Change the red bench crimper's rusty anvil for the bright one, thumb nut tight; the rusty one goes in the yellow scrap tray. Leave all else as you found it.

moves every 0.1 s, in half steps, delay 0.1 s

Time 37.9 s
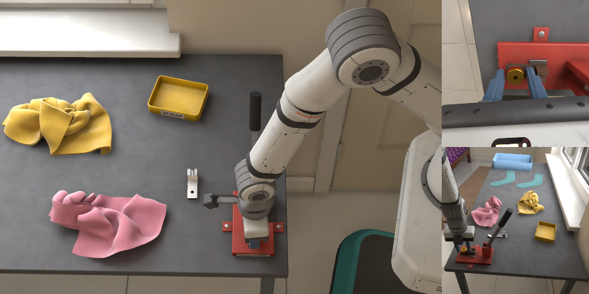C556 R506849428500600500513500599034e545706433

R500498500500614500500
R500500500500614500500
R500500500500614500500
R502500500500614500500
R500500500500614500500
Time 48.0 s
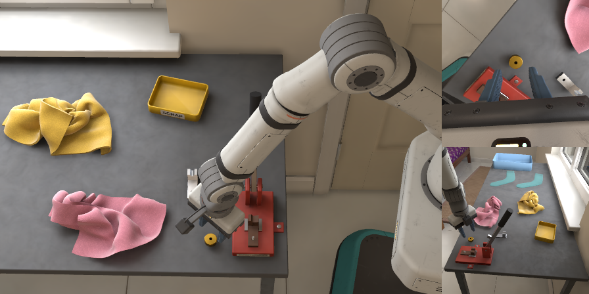C556 R485842428490599508431487571042e544707432

R508488499501538510500
R508488499503538510500
R508490499503540510500
R508490499503540508503
R508492501503538510500
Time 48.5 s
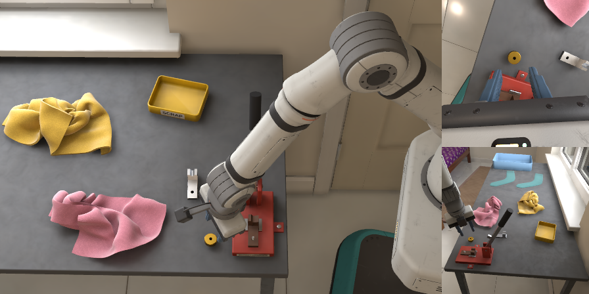C556 R487839428485598515464480591042e547705430

R508492501505538510500
R508492501505540510500
R510492499503540512500
R512492501503538512500
R512494501505538512500
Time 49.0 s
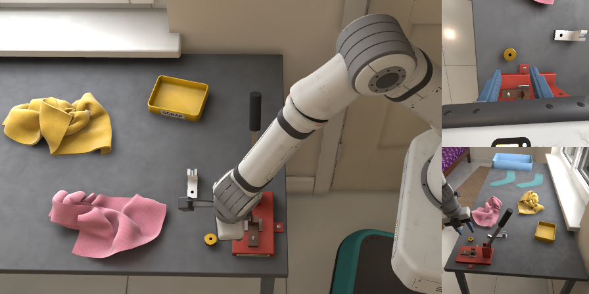C556 R489837428483596523496476597045e549703427

R510496501505538512500
R512496501505538512500
R514496503507538513500
R514496503507538513500
R514498501507536513500
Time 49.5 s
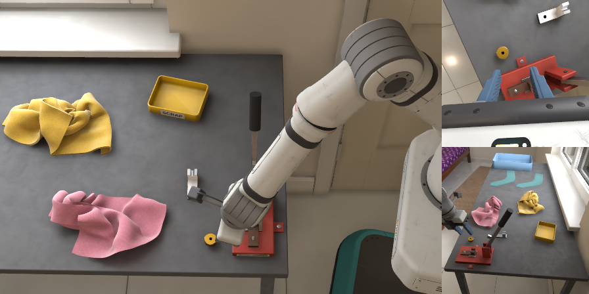C556 R492836429482592534531472591045e550703423

R514498503507536513503
R514500505507538515500
R514500505507538515500
R514500505507536515500
R514498503507536515500
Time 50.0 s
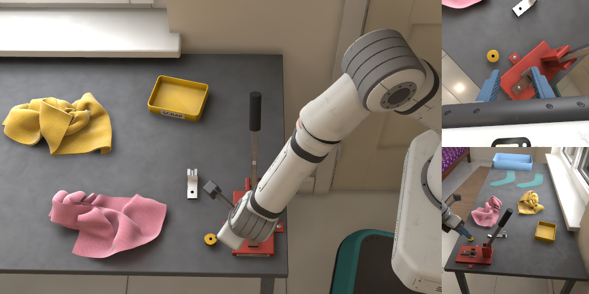C556 R496836430483587546563474573048e550705419

R512500505507536517500
R512500505507536517500
R515500507507536515500
R515502507507536515500
R515502507509534517500
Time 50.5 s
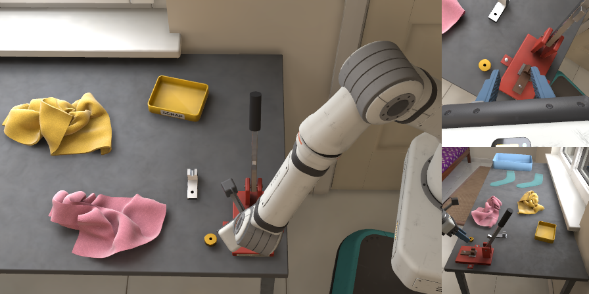C556 R499835431487582556586481547048e549707416

R514502505509534517500
R516502505509536515500
R517504507509536515500
R517506507509534515500
R517508507509532515500
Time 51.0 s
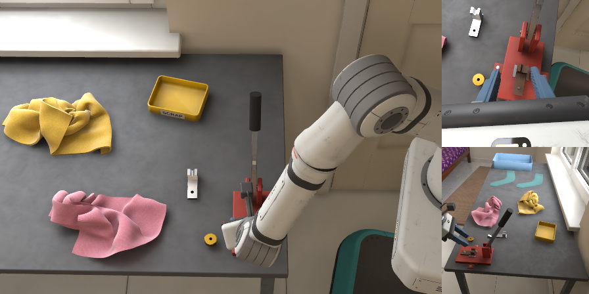C556 R503836433495576565598492517048e546711413

R515512507507528513500
R511512507507520509500
R506508504
hold
R502500500500500500500
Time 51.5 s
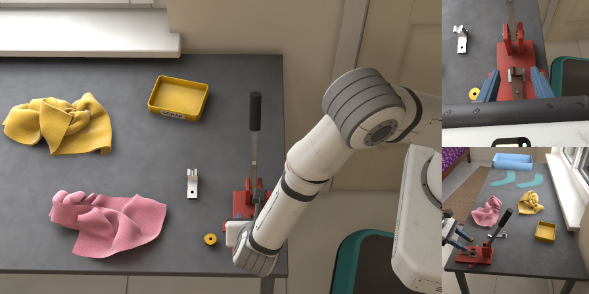C556 R506839434501572570600500499048e544714411

hold
R500504502500500500489
R499518510
R499532518
R502540520500502500500
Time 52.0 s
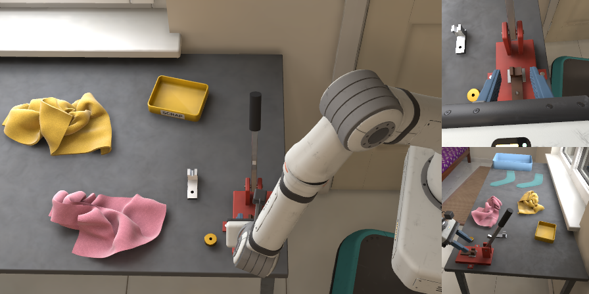C556 R506842436501572570600500499038e541716411

R501538518
R501532516
R501524512
R501514508
hold
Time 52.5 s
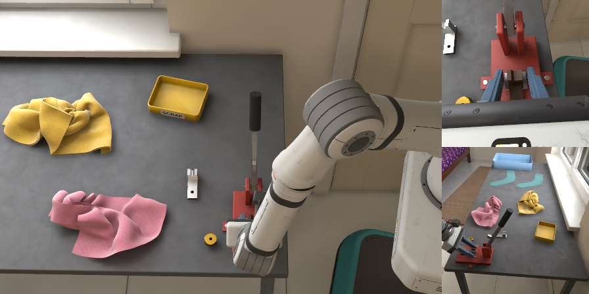C556 R506850439501572570600500498037e537722412

hold
R500500500498500500463
hold
hold
hold
hold
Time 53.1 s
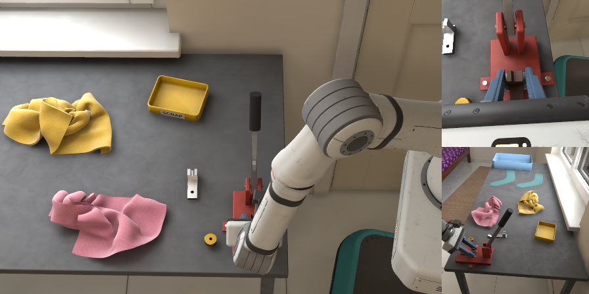C556 R506850440501572569600500498023e537721412

hold
hold
hold
R500480500
R498460500500498500500
R482442501498492500500
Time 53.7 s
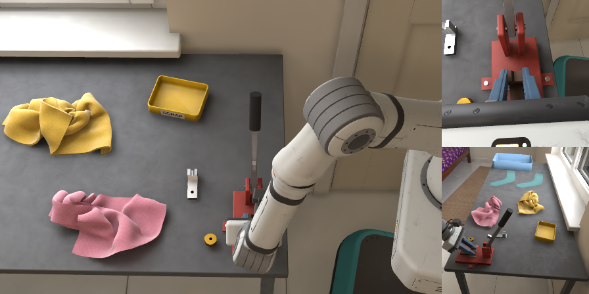C556 R506846440501572569600500498022e539718413

R462436505494484498500
R439438511490474497500
R425444520486468495500
R420452534483466493500
R424458548481466493500
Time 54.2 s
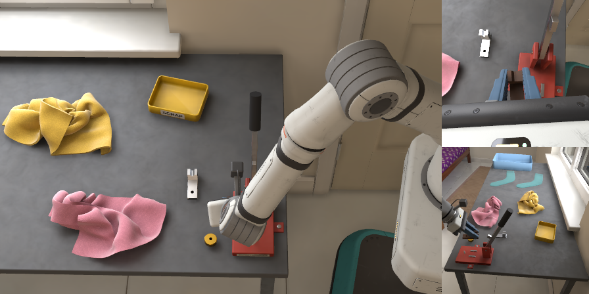C556 R491832444489579560598498521022e546708423

R429464564480466496500
R434470575480468496500
R441476587482468495500
R447480592482470497500
R454484598484472499500
